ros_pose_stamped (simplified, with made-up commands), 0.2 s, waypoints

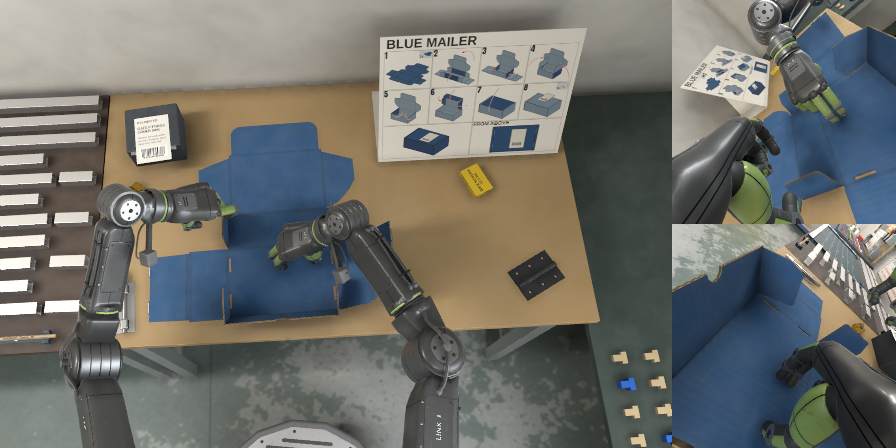R 558 30 17, 1 0 -100, -16 99 0, 49, tips 16 13 124, 24 77 125, 6 76 125, -10 41 60, -22 40 55. L 600 201 114, 14 -12 -98, -33 93 -16, 29, tips 16 -16 107, 16 -78 108, 6 -44 74, -10 -40 66, -21 -39 60. Base. Camera 176 -85 1290, 35 3 -94, 8 -100 0
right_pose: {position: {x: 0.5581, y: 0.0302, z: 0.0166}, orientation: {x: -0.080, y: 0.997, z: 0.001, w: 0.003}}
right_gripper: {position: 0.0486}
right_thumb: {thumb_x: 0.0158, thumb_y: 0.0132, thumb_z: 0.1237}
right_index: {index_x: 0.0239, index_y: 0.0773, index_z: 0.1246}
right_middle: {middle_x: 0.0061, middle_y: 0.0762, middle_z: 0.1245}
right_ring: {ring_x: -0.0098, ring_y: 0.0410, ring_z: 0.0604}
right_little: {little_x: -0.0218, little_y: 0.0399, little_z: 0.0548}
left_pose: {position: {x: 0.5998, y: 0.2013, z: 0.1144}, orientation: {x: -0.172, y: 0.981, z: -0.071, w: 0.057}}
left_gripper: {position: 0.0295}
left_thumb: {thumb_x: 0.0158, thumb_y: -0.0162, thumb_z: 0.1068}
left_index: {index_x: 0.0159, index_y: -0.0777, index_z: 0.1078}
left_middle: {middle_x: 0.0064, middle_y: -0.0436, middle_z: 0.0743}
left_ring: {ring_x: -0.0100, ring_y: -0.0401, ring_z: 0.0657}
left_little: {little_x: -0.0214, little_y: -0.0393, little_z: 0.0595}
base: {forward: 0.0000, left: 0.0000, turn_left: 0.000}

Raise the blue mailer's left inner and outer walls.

right_pose: {position: {x: 0.5568, y: 0.0274, z: -0.0038}, orientation: {x: -0.080, y: 0.997, z: 0.003, w: 0.000}}
right_gripper: {position: 0.0338}
right_thumb: {thumb_x: 0.0156, thumb_y: 0.0200, thumb_z: 0.1239}
right_index: {index_x: 0.0236, index_y: 0.0759, index_z: 0.1248}
right_middle: {middle_x: 0.0060, middle_y: 0.0756, middle_z: 0.1246}
right_ring: {ring_x: -0.0099, ring_y: 0.0412, ring_z: 0.0597}
right_little: {little_x: -0.0215, little_y: 0.0399, little_z: 0.0549}
left_pose: {position: {x: 0.5800, y: 0.2520, z: 0.1055}, orientation: {x: -0.138, y: 0.988, z: -0.059, w: 0.038}}
left_thumb: {thumb_x: 0.0157, thumb_y: -0.0161, thumb_z: 0.1068}
left_index: {index_x: 0.0158, index_y: -0.0778, index_z: 0.1078}
left_middle: {middle_x: 0.0066, middle_y: -0.0437, middle_z: 0.0746}
left_ring: {ring_x: -0.0101, ring_y: -0.0403, ring_z: 0.0663}
left_little: {little_x: -0.0207, little_y: -0.0388, little_z: 0.0596}
